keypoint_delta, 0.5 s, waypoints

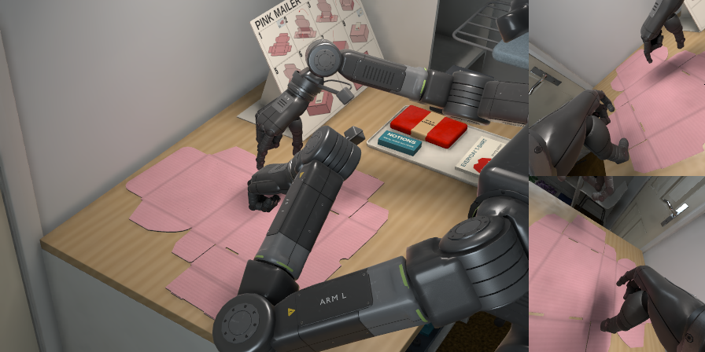R 31 940 1344, -4 100 3, -83 -2 -55, 51, tips 15 1 125, 15 90 127, 6 43 74, -10 40 66, -21 39 59. L 23 892 1097, -5 100 4, 78 6 -62, 37, tips 16 -10 115, 15 -80 111, 6 -44 74, -10 -40 66, -21 -38 60. Base. Camera 1044, 0 59 81, 100 0 0

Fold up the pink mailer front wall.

R498514499505500504494500497t500497499i500506499m500500501r500500501l500500500 L588584510489500508497497503t500497495i500501500m500500501r500499500l501500500 B500500500
